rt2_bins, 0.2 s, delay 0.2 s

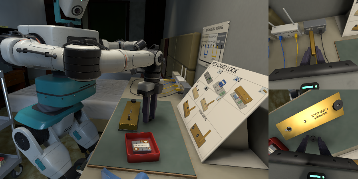R 468 -4 25, 0 0 -100, 31 95 0, 42. L 435 401 104, 55 14 -82, 26 -97 0, 21. Base. Camera 609 -606 344, -32 90 -30, 94 35 4

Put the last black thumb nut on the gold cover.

0 128 128 128 128 128 128 223 128 128 128 128 128 128 232 128 128 128
